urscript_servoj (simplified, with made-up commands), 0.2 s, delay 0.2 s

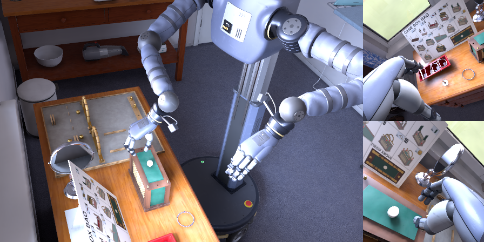R joints 58 2 -86 70 22 -82 92, 581 47 179, 0 0 -100, 95 -30 0, 33, tips 15 23 124, 24 70 125, 6 70 125, -10 40 61, -22 40 56. L joints 47 94 -57 117 76 -44 20, 461 420 362, 0 0 -100, -99 17 0, 96, tips 15 12 123, 21 -106 124, 4 -106 125, -13 -107 122, -28 -104 102. Torso joints 900. Base. Camera 1156 828 1202, -53 -53 -67, -76 64 9
right: servoj([1.0173, 0.0317, -1.5023, 1.2216, 0.3756, -1.4264, 1.6134])
right: rq_move(169)
right: set_thumb([0.015, 0.023, 0.124])
right: set_index([0.024, 0.070, 0.125])
right: set_middle([0.006, 0.070, 0.125])
right: set_ring([-0.010, 0.040, 0.061])
right: set_little([-0.022, 0.040, 0.056])
left: servoj([0.8221, 1.6439, -0.9968, 2.0358, 1.3296, -0.7694, 0.3413])
left: rq_move(0)
left: set_thumb([0.015, 0.012, 0.123])
left: set_index([0.021, -0.106, 0.124])
left: set_middle([0.004, -0.106, 0.125])
left: set_ring([-0.013, -0.107, 0.122])
left: set_little([-0.028, -0.104, 0.102])
set_torso([0.900])
set_base([0.000, 0.000, 0.0000])

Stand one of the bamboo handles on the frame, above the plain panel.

right: servoj([1.0196, 0.2750, -1.4981, 1.3729, 0.4041, -1.3457, 1.5676])
right: rq_move(168)
right: set_thumb([0.015, 0.022, 0.124])
right: set_ring([-0.010, 0.040, 0.064])
right: set_little([-0.021, 0.040, 0.059])
left: servoj([0.8222, 1.6429, -0.9964, 2.0358, 1.3281, -0.7710, 0.3423])
set_base([0.000, 0.000, -0.0001])
